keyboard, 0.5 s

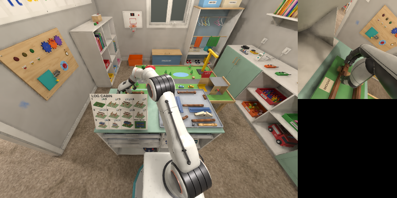R -219 701 652, 1 100 0, -100 1 3, 52, tips 22 29 177, 34 102 178, 9 102 178, -14 60 80, -31 59 72. Base. Head 0 48. Camera 773, 0 74 67, 100 0 0

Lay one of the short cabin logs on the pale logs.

> f11 x15
